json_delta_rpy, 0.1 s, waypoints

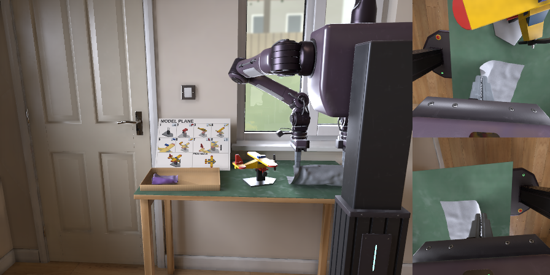R 340 -107 115, 0 1 -100, -100 1 0, 2. L 342 102 115, 0 -1 -100, 100 -1 0, 2. Base. Camera -921 419 514, 97 7 -21, 7 -100 -1

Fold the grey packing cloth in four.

{"right": {"position": {"x": 0.2, "y": -2.2, "z": -1.8}, "rotation": {"roll": -0.4, "pitch": 0.1, "yaw": -0.1}, "grip": 0.04}, "left": {"position": {"x": -0.1, "y": 2.2, "z": -1.7}, "rotation": {"roll": 0.4, "pitch": 0.5, "yaw": 0.2}, "grip": 0.04}, "base": {"forward": 0.0, "left": -0.4, "turn_left": 0.0}}
